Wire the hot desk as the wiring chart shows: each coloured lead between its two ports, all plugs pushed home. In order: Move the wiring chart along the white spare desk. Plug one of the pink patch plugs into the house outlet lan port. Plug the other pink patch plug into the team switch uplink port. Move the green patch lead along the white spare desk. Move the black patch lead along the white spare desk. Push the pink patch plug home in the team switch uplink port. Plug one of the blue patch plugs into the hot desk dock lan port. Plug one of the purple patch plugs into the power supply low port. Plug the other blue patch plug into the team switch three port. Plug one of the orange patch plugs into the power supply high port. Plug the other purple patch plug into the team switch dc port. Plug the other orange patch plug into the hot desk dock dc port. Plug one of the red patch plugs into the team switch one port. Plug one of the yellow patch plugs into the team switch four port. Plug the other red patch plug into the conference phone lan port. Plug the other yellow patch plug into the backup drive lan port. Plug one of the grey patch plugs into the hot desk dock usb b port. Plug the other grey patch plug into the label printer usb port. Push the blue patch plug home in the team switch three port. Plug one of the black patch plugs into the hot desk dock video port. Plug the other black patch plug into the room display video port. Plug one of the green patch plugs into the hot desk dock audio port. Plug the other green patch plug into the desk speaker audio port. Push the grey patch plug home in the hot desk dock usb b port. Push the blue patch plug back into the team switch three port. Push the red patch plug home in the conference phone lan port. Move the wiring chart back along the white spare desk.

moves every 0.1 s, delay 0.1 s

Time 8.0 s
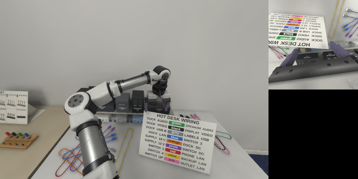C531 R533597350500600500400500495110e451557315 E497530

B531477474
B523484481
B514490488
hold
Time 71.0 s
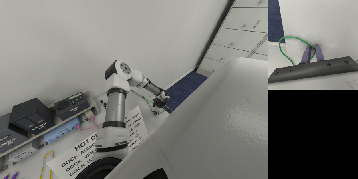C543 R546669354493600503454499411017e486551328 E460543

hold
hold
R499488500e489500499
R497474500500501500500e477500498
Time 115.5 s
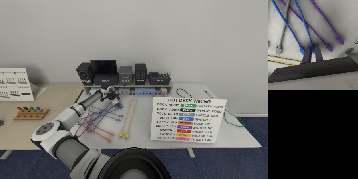C543 R466665372522597510453501588013e420593283 E500543

R491466506500489500500
R486461509500482500500e497476500
R480462513500476500500
R476468515500473500500
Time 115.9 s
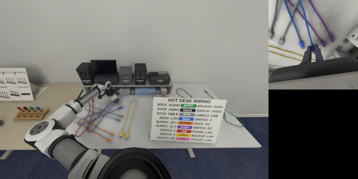C543 R463653374519597514440501580013e419587282 E500543

R471477518500472500500
R466487520500471500500
R465499522500471500500e503493508
R466509522500472500500
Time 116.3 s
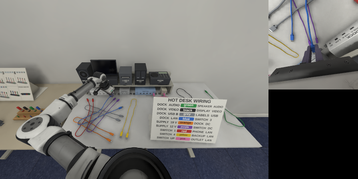C543 R451642382512597520413501549013e419581283 E500543

R470520519500473501500
R475529517500475501500
R483533515500481501500
R490531513501488500500
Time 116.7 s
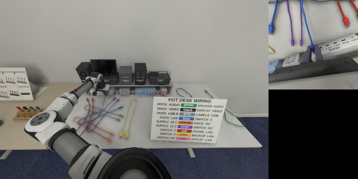C543 R438649390503597522401501511013e422582288 E500543

R496524509501494500500e506510509
R498517506500497500500
R499508504500499501500
hold
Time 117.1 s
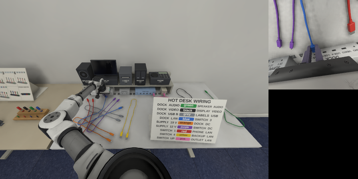C543 R435660394500597523400500499013e424588292 E500543

hold
hold
R500500503
R501500506
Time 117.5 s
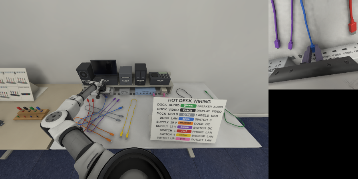C543 R435661395499597523400500499013e425588292 E500543

R501500507
R500500506
R500500505
R500501505
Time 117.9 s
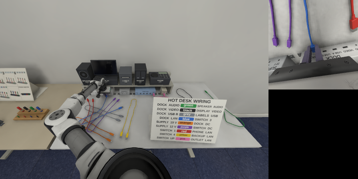C543 R435661397500597522400500499013e426589295 E500543

hold
hold
hold
R500501503
R500501505
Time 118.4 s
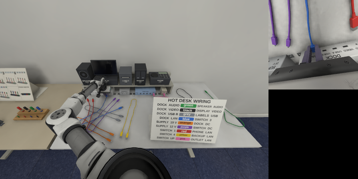C543 R435661398500597522400500499013e427589296 E500543

R500501508
R500501511
R500501511
R500501509
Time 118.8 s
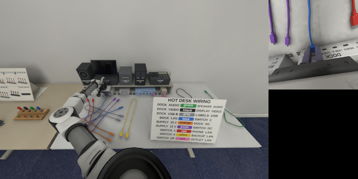C543 R435661400500598521400500499013e428589298 E500543

hold
hold
R500501505
R500501502
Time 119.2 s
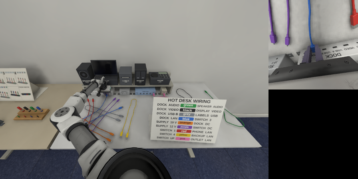C543 R435661400500598521400500499013e429589299 E500543

R500501500
R500501499
hold
hold
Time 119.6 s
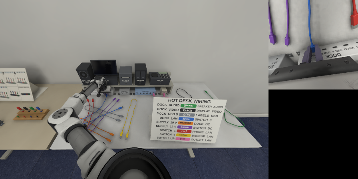C543 R435661399499597523400500499013e428589297 E500543

R500500500500500500512
hold
hold
hold
hold
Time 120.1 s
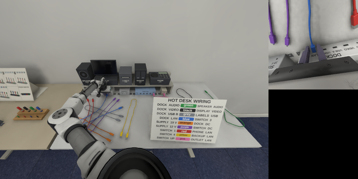C543 R435661399499597523400500499025e427590297 E500543

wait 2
R500488498
R501475496500501500500e495483496
R507463492500505500500
R517459488500511500500
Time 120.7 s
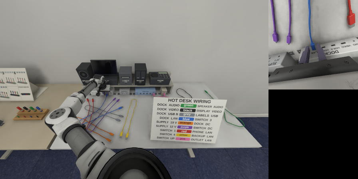C543 R435656398499597523400500499025e426586295 E500543

R529467486499517500500
R540481485499522500500e496490494
R545497484499524499500e498498497
R544507485500524499500e499504499
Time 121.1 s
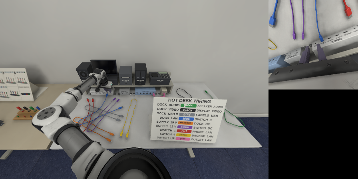C543 R446642393504597522402499522025e424579292 E500543

R537518489500521499500
R527524493500517500500
R517523496499512500500
R510519497499508500500
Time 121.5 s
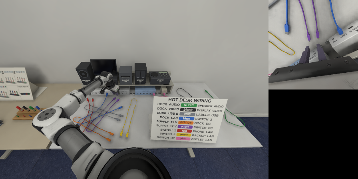C543 R463649388512597519415500552025e424583292 E500543

R504511499
hold
R500500500
hold
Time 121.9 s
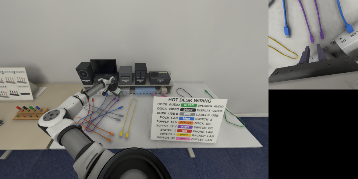C543 R464653387513597518417501556025e425585293 E500543

R500501499
R498508497
R496516495
R496522495
R498523496
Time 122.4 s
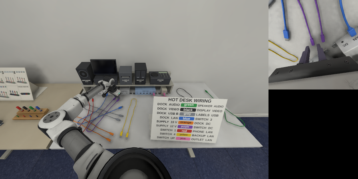C543 R463658386513597518417501556025e424589291 E500543

R499519497
R499512499
R500506500
hold
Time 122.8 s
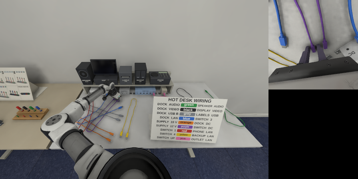C543 R463664385513597518417501556025e424592291 E500543

R500502500500500500475
hold
hold
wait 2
R500502501
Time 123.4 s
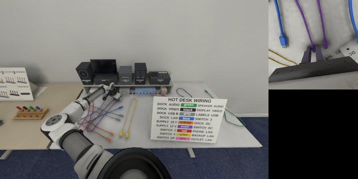C543 R463664385513597518417501556011e424592291 E500543

hold
hold
R502491501500498500500e499492500
R505479502500496500500e499485502
R511466505500491500500e501479506
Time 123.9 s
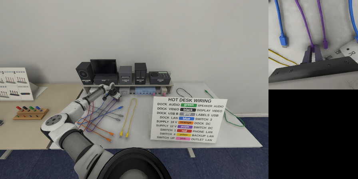C543 R463663385513597518417501555011e424591291 E500543

R518460507500485500500e504477510
R526464509500479500500e508478515
R530475511500475500500e513482521
R531497512500474500500
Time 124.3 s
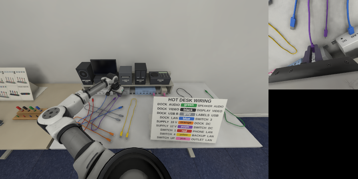C543 R470648388508597521407500537011e425582295 E500543

R528517513500476500500
R520530512500482500500
R512531511500489500500
R506524509500494500500e510512510
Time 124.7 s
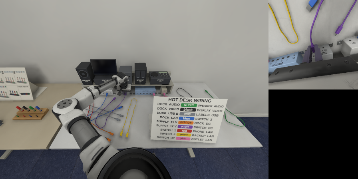C543 R482654393500598522400499502011e434584306 E500543

R503517506e507506507
R500508503
R500503501
hold
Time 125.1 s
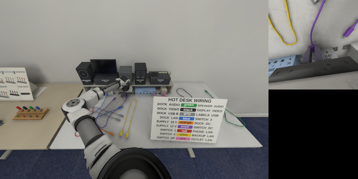C543 R483660396499598522400499499011e436586308 E500543

hold
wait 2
R500500502
R500500505
R500500506
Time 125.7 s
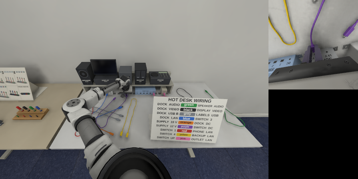C543 R483660396499598522400499499011e436586308 E500543

R500500506
R500500505
R500500506
R500500505501499500500
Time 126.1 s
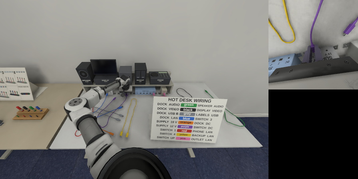C543 R483660398499598521400499499011e437587309 E500543

hold
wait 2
R500501504
R500501505
R500501507
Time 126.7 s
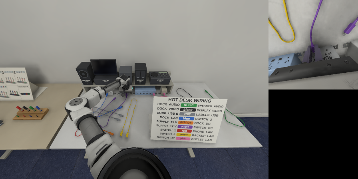C543 R483660399499598521400499498011e438587310 E500543

R499501510
R499501511
R499501509
hold
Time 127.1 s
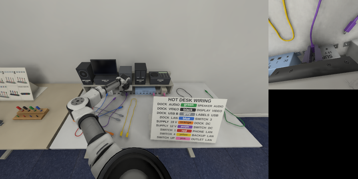C543 R483660400499598520400499498011e439587311 E500543

hold
R500501505
R500501502
R500501500
R500501499
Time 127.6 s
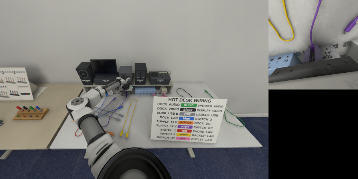C543 R483660400499598522400499498011e438587310 E500543

R500501498
hold
hold
R500501499499500500512
